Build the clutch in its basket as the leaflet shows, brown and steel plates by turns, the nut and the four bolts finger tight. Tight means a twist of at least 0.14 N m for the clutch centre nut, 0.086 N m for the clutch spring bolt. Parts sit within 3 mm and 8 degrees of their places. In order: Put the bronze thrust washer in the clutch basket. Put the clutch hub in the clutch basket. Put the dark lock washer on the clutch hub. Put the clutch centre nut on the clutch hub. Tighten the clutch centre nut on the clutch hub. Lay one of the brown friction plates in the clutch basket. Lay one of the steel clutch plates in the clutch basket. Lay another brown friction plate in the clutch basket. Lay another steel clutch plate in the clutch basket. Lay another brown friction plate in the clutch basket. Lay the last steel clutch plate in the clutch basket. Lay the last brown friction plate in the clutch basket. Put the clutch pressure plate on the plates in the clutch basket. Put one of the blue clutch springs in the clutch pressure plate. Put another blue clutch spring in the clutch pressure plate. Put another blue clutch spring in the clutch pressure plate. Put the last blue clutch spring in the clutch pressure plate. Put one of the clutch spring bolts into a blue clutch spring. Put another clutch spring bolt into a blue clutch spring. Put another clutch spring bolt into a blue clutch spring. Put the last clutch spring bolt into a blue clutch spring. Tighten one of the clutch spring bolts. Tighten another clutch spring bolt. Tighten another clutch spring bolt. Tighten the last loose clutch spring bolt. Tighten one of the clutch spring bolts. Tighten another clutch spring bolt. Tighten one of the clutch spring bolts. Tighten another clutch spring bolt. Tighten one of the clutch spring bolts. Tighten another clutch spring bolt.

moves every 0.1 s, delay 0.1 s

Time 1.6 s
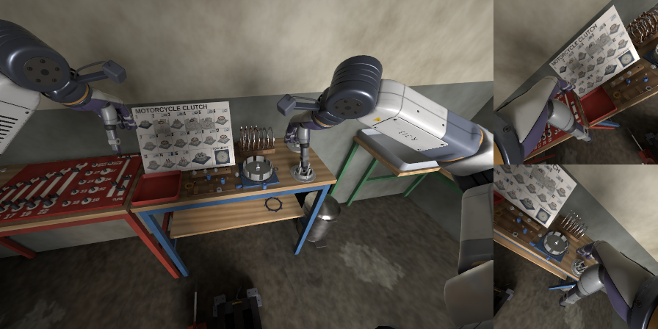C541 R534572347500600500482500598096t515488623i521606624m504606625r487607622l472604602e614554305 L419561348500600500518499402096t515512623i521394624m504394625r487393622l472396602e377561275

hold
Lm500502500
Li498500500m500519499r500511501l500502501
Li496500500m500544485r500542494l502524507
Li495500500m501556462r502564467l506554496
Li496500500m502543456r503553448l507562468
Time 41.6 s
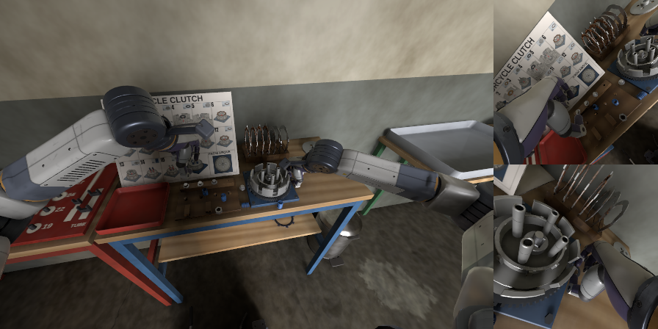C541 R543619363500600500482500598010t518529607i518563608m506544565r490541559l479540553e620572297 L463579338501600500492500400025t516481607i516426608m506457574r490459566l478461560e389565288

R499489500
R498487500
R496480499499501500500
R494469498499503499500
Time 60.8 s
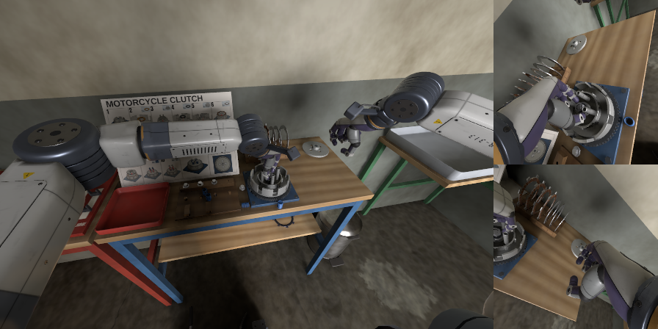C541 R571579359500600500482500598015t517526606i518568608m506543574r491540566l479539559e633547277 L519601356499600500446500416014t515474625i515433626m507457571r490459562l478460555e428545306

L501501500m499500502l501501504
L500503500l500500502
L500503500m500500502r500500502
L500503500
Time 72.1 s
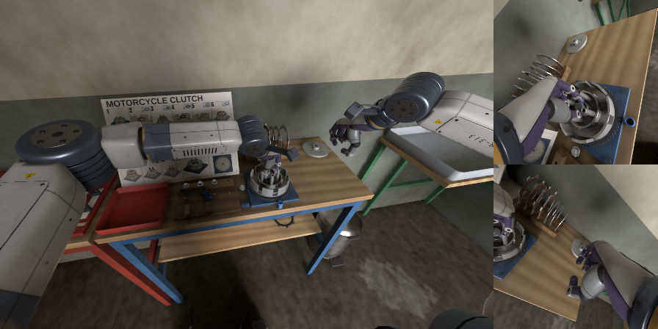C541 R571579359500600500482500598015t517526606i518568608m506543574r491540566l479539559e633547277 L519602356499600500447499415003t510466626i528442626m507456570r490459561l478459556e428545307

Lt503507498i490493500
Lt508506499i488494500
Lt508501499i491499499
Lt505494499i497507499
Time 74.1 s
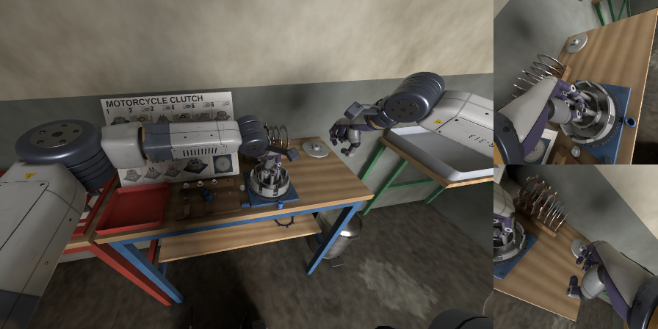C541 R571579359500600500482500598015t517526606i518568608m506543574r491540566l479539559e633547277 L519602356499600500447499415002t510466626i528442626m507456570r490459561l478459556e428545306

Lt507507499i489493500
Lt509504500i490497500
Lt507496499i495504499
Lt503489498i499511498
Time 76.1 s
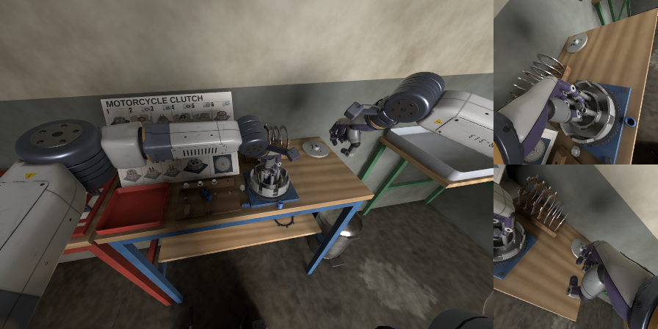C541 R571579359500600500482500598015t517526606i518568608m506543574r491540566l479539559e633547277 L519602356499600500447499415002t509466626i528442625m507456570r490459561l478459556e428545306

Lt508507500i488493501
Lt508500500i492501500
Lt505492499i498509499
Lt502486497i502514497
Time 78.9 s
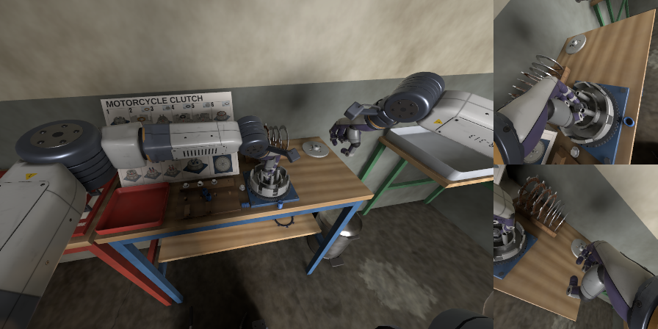C541 R571579359500600500482500598015t517526606i518568608m506543574r491540566l479539559e633547277 L519602356500600500446500416008t514470625i516439626m507456570r490459561l478459556e428545307

Lt499485497i504514496
Lt499485497i503514496
Lt500484497i502514496
Li501514495
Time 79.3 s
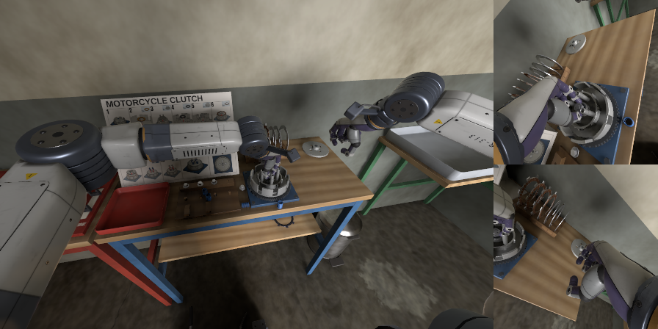C541 R571579359500600500482500598015t517526606i518568608m506543574r491540566l479539559e633547277 L520602356500600500446500416004t509467625i522441626m507456570r490459561l478459556e428546307

Li499514496
Lt496498499i503502499
Lt492500499i504499499
Lt492501499
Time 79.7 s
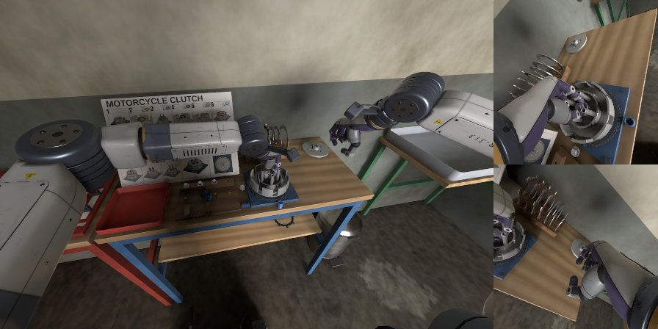C541 R571579359500600500482500598015t517526606i518568608m506543574r491540566l479539559e633547277 L519602356500600500446499416002t509466625i527443626m507456570r490459561l478459556e428545306

Lt495504499i499496500
Lt500507499i493493500
Lt506507499i489492500
Lt509505499i490496500
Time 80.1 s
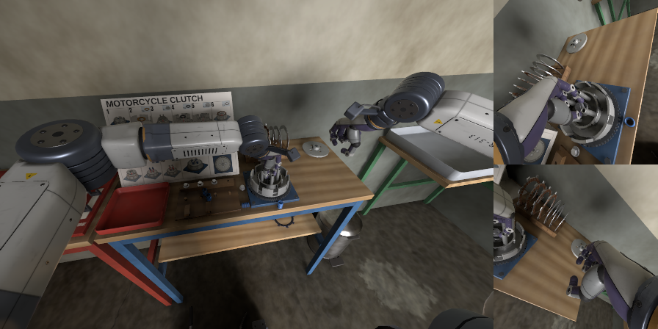C541 R571579359500600500482500598015t517526606i518568608m506543574r491540566l479539559e633547277 L519602356499600500446499416004t508467625i526440625m507456570r490459561l478459556e428545307

Lt507498499i494502499
Lt503491498i498510498
Lt501486498i501514498
Lt498487497i502514497
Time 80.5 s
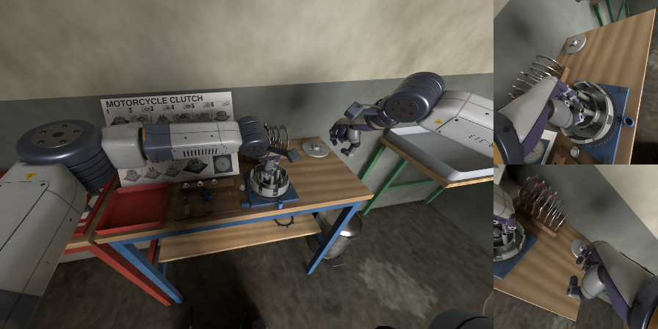C541 R571579359500600500482500598015t517526606i518568608m506543574r491540566l479539559e633547277 L520602356499600500446500416009t516470624i515437625m507456570r490459561l478459556e428546307

Lt498487497
Lt498486497i503514496
Lt498486497
Lt497485497i504514496
Lt497484497i504514496
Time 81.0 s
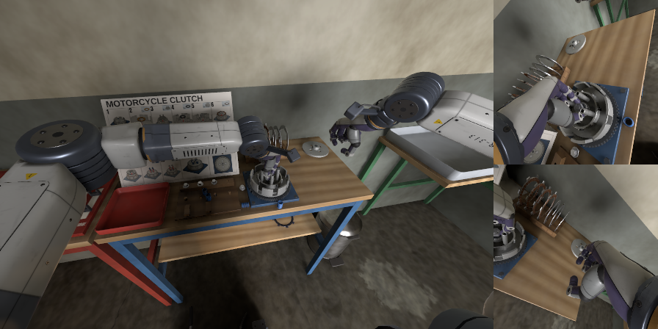C541 R571579359500600500482500598015t517526606i518568608m506543574r491540566l479539559e633547277 L520602356500600500446500416007t514470625i518439626m507456570r490459561l478459556e428545307

Lt497484497i503515496
Lt499483497i501515496
hold
Lt494495499i503504499
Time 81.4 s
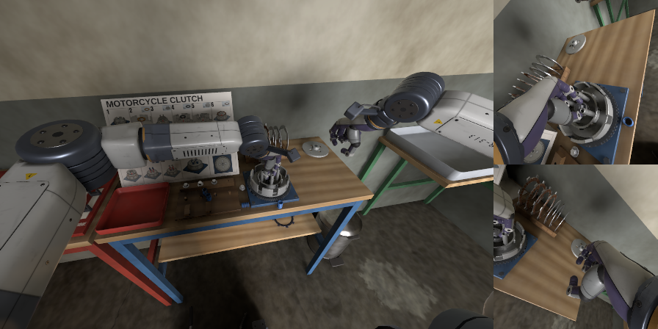C541 R571579359500600500482500598015t517526606i518568608m506543574r491540566l479539559e633547277 L520602356500600500446500416005t509468626i524441627m507456570r490459561l478459556e428545307

Lt492497499i504501499
Lt492498499i505500499
Lt494500498i502498499
Lt498504498i496495500
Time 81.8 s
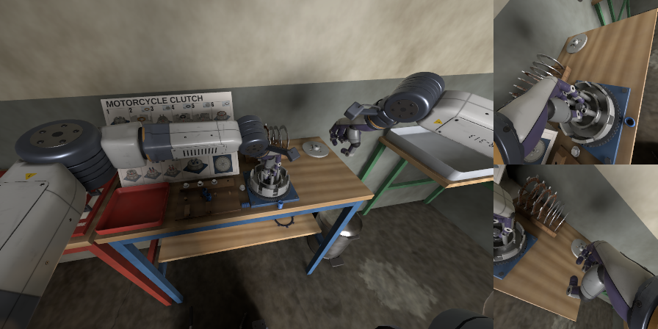C541 R571579359500600500482500598015t517526606i518568608m506543574r491540566l479539559e633547277 L519602356499600500447499415004t509468627i528442626m507456570r490459561l478459556e428545307

Lt503505498i490493500
Lt508505499i488494500
Lt508501499i491500499
Lt505494498i497507498
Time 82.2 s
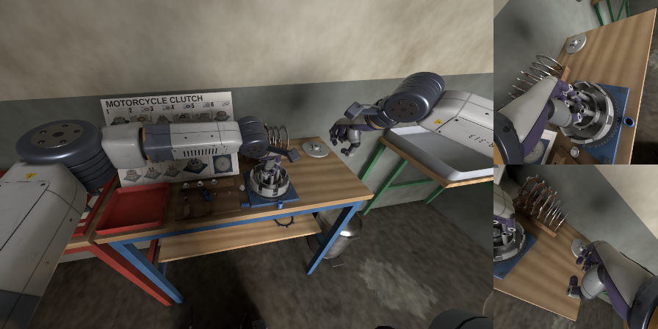C541 R571579359500600500482500598015t517526606i518568608m506543574r491540566l479539559e633547277 L519602356499600500446500416011t512472625i519435626m507456570r490459561l478459556e428545307

Lt502487497i501513497
Lt501486497i502514497
Lt498488497
Lt497488497i502512497
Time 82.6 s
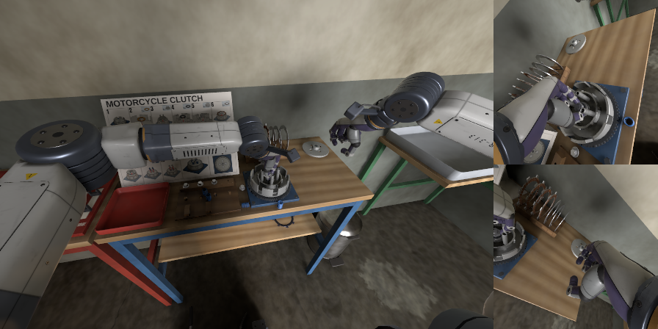C541 R571579359500600500482500598015t517526606i518568608m506543574r491540566l479539559e633547277 L519602356500600500446500416006t516469624i516439626m507456570r490459561l478459556e428546307

Li503513496
Lt497487497i504513496
Lt497486497i504513496
Lt497485497i503514496
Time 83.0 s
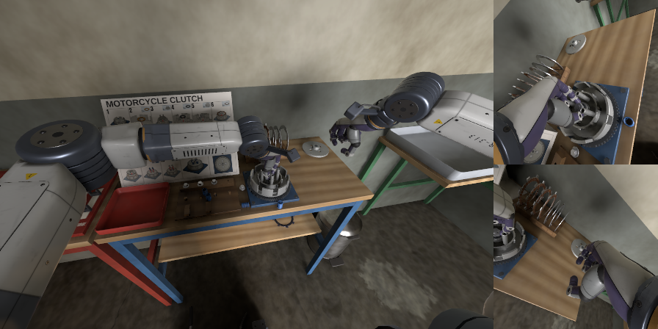C541 R571579359500600500482500598015t517526606i518568608m506543574r491540566l479539559e633547277 L519602356500600500446500416006t513468624i519440626m507456570r490459561l478459556e428545307

Lt499484497i502514496
Li500514496
Lt502485498i499514496
Lt495498500i504501500
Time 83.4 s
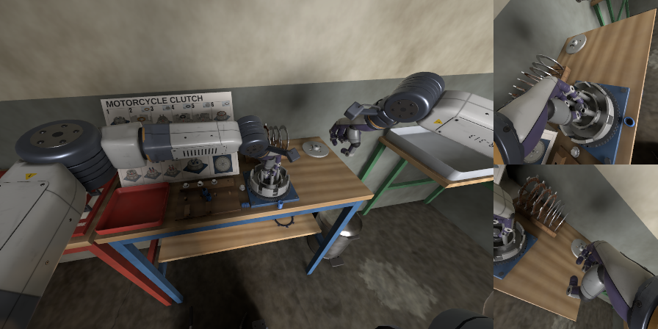C541 R571579359500600500482500598015t517526606i518568608m506543574r491540566l479539559e633547277 L519602356500600500446500416002t508466625i525442626m507456570r490459561l478459556e428545307

Lt492500499i505500499
Lt493501499i503498499
Lt496504498i498495499
Lt501507499i492493500
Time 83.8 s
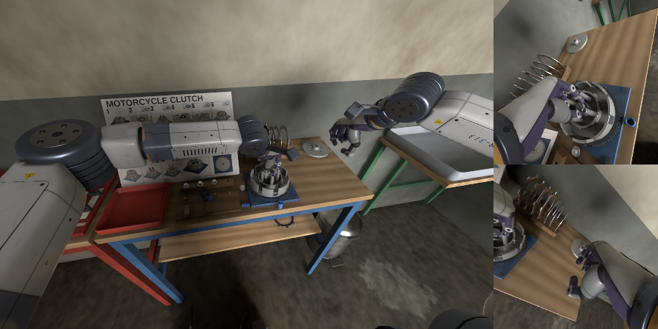C541 R571579359500600500482500598015t517526606i518568608m506543574r491540566l479539559e633547277 L519602356499600500447499415002t509466626i528442626m507456570r490459561l478459556e428545306

Lt507507499i489493500
Lt509505500i490497500
Lt507497499i495504499
Lt503489498i499511498
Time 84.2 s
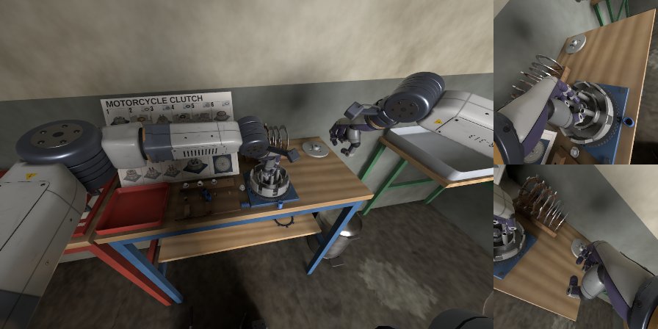C541 R571579359500600500482500598015t517526606i518568608m506543574r491540566l479539559e633547277 L520602356499600500446500416011t516472625i516436625m507456570r490459561l478459556e428545307

Lt501486497i501514497
Lt498488497i502513497
Lt497488497
Lt497487497i503513496
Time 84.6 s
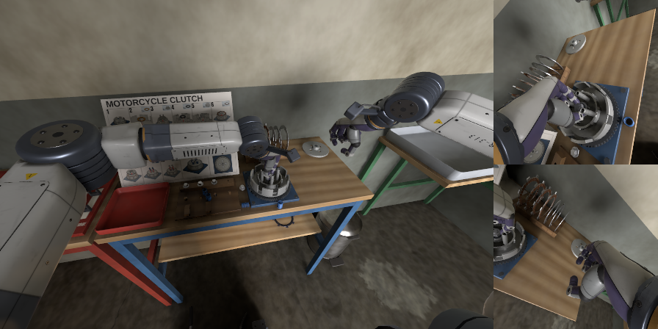C541 R571579359500600500482500598015t517526606i518568608m506543574r491540566l479539559e633547277 L520602356500600500446500416007t515469624i516439626m507456570r490459561l478459556e428546307

Lt498487497i504513496
Lt498486497i504513496
Lt498485497i504514496
Lt499485497
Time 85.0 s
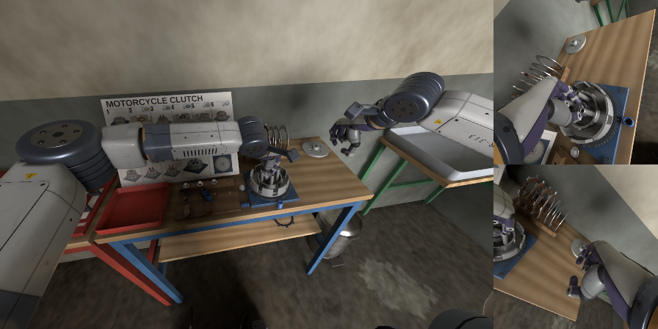C541 R571579359500600500482500598015t517526606i518568608m506543574r491540566l479539559e633547277 L520602356500600500446500416005t511468625i521440626m507456570r490459561l478459556e428546307

Lt500485497i501514496
Lt502485497i499514496
Lt496497500i503502500
Lt493500499i504500499
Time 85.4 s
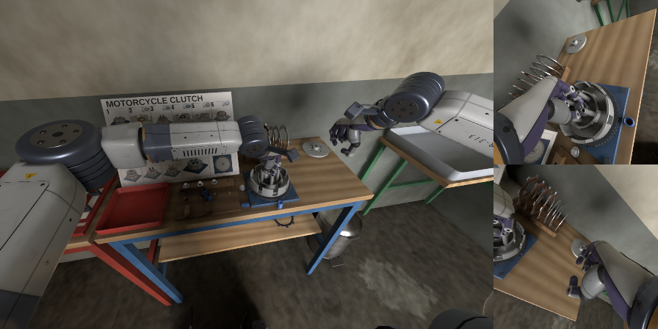C541 R571579359500600500482500598015t517526606i518568608m506543574r491540566l479539559e633547277 L519602356500600500446500416002t508466625i526443626m507456570r490459561l478459556e428545307

Li504499499
Lt495503499i501497500
Lt499506499i495494500
Lt505507499i490492500
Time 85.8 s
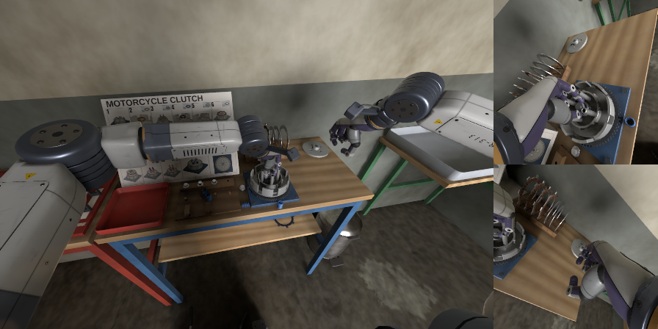C541 R571579359500600500482500598015t517526606i518568608m506543574r491540566l479539559e633547277 L519602356499600500447499415003t509466625i527442626m507456570r490459561l478459556e428545306

Lt509507499i489494500
Lt508500499i492500499
Lt504492498i497508498
Lt501486497i501514497
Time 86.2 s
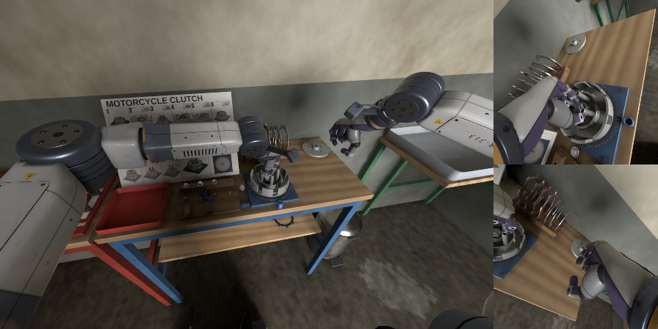C541 R571579359500600500482500598015t517526606i518568608m506543574r491540566l479539559e633547277 L520602356499600500446500416010t516471624i515437625m507456570r490459561l478459556e428546307

Lt498487497i502514497
hold
Lt497487497i503513496
Li504513496
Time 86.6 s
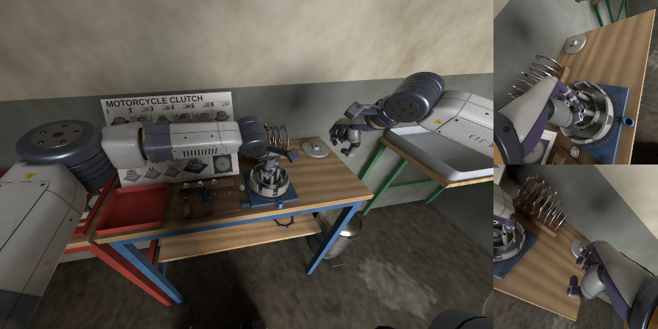C541 R571579359500600500482500598015t517526606i518568608m506543574r491540566l479539559e633547277 L520602356500600500446500416007t515469624i516439626m507456570r490459561l478459556e428546307

Lt498486497
Lt499485497i504514496
Lt499485497i503514496
Lt500484497i502514496
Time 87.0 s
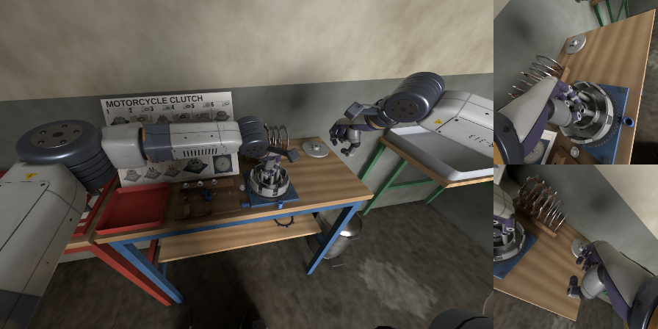C541 R571579359500600500482500598015t517526606i518568608m506543574r491540566l479539559e633547277 L520602356500600500446500416004t510467624i522440626m507456570r490459561l478459556e428546307

Lt502485498i500514496
Lt497497500i503503500
Lt495499500i504501500
Lt492500499i504499499
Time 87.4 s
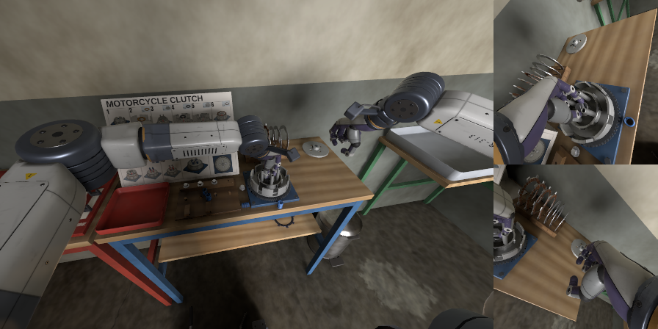C541 R571579359500600500482500598015t517526606i518568608m506543574r491540566l479539559e633547277 L519602356500600500446500416002t508466626i527442626m507456570r490459561l478459556e428545307

Lt493502499i502498499
Lt497505498i497495499
Lt502507498i491493500
Lt507507499i488493501
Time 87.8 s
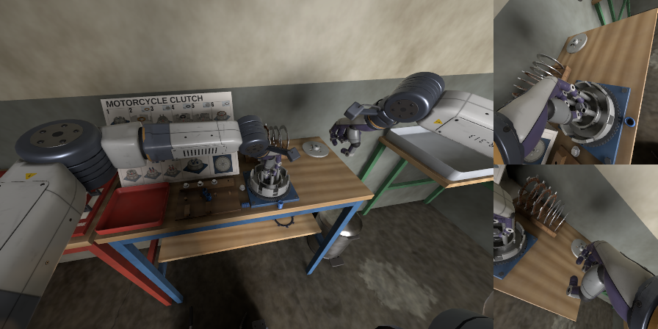C541 R571579359500600500482500598015t517526606i518568608m506543574r491540566l479539559e633547277 L519602356499600500446499416006t508468624i525439625m507456570r490459561l478459556e428545307

Lt509503500i491498500
Lt506495499i496506499
Lt502488498i500512498
Lt501486497i502515497
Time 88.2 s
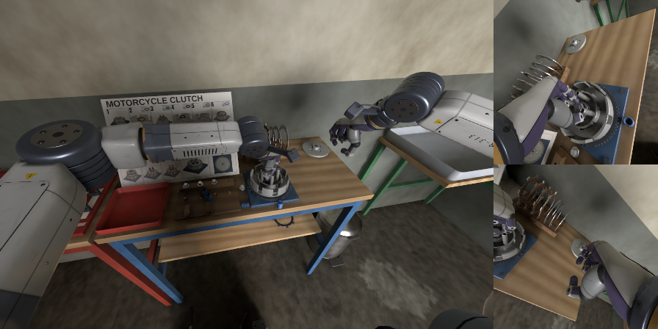C541 R571579359500600500482500598015t517526606i518568608m506543574r491540566l479539559e633547277 L520602356499600500446500416010t516471624i516437626m507456570r490459561l478459556e428545307

Lt498487497
Lt497487497
Lt497486497i503514496
Lt497485496i504514495
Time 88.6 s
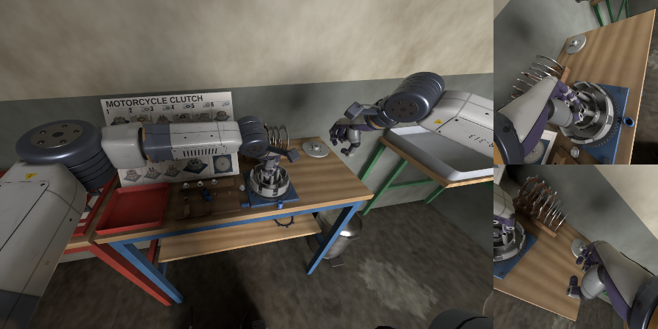C541 R571579359500600500482500598015t517526606i518568608m506543574r491540566l479539559e633547277 L520602356500600500446500416008t514470625i516438626m507456570r490459561l478459556e428546307

Lt498485497
Lt499485497i503514496
Lt501485497i502514496
Lt502485497i501514496
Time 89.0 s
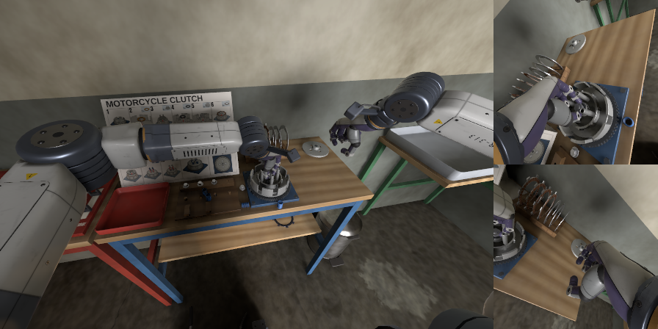C541 R571579359500600500482500598015t517526606i518568608m506543574r491540566l479539559e633547277 L519602356499600500446500416003t507466625i524441626m507456570r490459561l478459556e428546307

Lt503485498i499514496
Lt495498500i503502500
Lt493500499i505500499
Lt493501499i504499499
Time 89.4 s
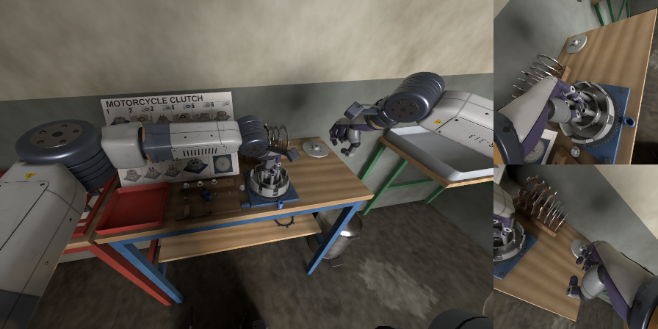C541 R571579359500600500482500598015t517526606i518568608m506543574r491540566l479539559e633547277 L519602356499600500446499416002t508466626i527442627m507456570r490459561l478459556e428545307

Lt495504498i499496499
Lt500507499i493493500
Lt506507499i489492500
Lt508505499i489496500
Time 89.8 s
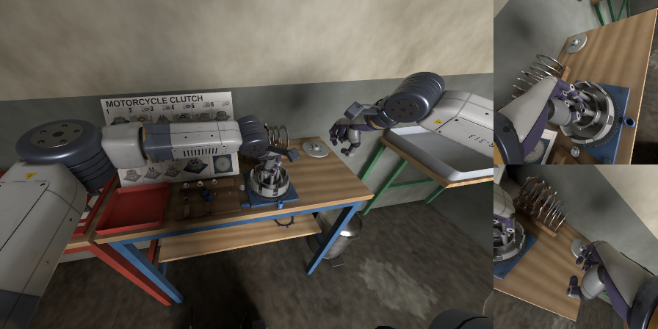C541 R571579359500600500482500598015t517526606i518568608m506543574r491540566l479539559e633547277 L519602356499600500446499416010t510471625i522437626m507456570r490459561l478459556e428545307

Lt507498499i494503499
Lt503491498i498510498
Lt501486497i501514497
Lt498487497i502514497
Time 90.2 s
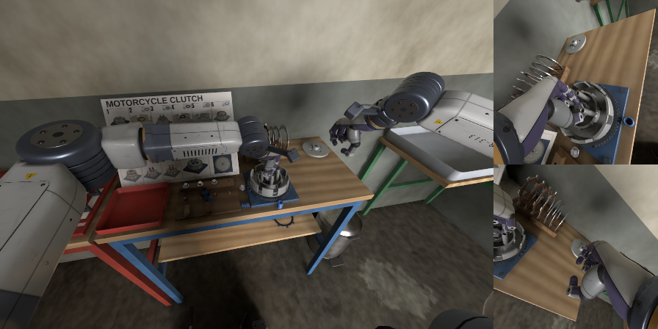C541 R571579359500600500482500598015t517526606i518568608m506543574r491540566l479539559e633547277 L520602356499600500446500416009t516470624i515438625m507456570r490459561l478459556e428546307

Lt498487497
Lt498487497i503514496
Lt498486497i504514496
Lt498485497
Lt498484497i504515496
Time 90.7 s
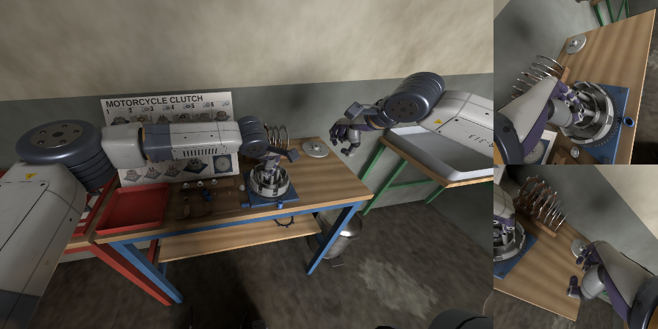C541 R571579359500600500482500598015t517526606i518568608m506543574r491540566l479539559e633547277 L520602356500600500446500416008t513470625i517438626m507456570r490459561l478459556e428545307

Lt500484497i503515496
Lt501484497
Li500514496
Lt496497500i502503500
